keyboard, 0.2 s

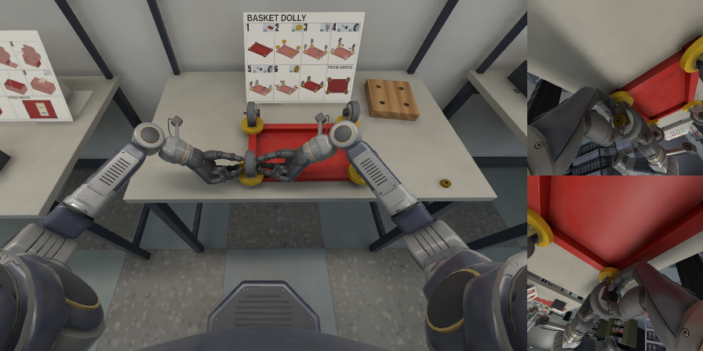R -7 512 372, -100 0 -2, 0 100 -6, 18, tips 12 30 124, 24 61 125, 7 64 125, -10 43 56, -22 42 51. L -71 512 368, 100 -1 2, -1 -100 8, 19, tips 16 -29 124, 23 -64 125, 5 -62 124, -10 -41 60, -21 -40 55. Base. Head 0 57. Camera 598, 0 84 54, 100 0 0

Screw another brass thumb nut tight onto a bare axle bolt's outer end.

R> k23 l1 x15 thumb 2 0 1 index 1 1 0 L> r1 i22 j1 x15 ring 0 -1 -2 little 0 1 -1
